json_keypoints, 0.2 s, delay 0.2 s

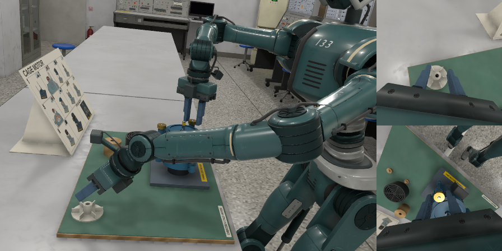R 410 -78 173, 0 -1 -100, -76 65 0, 34. L 678 197 74, 61 -31 -73, -45 -89 0, 40. Base. Camera 571 962 540, -13 -93 -35, -99 10 11
{"right": {"points": [409.7, -77.3, 293.0, 430.3, -95.5, 173.1, 389.2, -60.8, 172.9]}, "left": {"points": [604.6, 234.1, 161.3, 664.6, 170.3, 73.9, 691.7, 224.1, 74.0]}, "base": [0.0, 0.0, 0.000]}

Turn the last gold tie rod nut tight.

{"right": {"points": [409.9, -77.6, 292.9, 421.8, -88.2, 173.0, 398.2, -68.4, 172.9]}, "left": {"points": [604.7, 234.2, 161.4, 664.7, 170.3, 74.1, 691.8, 224.1, 74.2]}, "base": [0.0, 0.1, 0.000]}
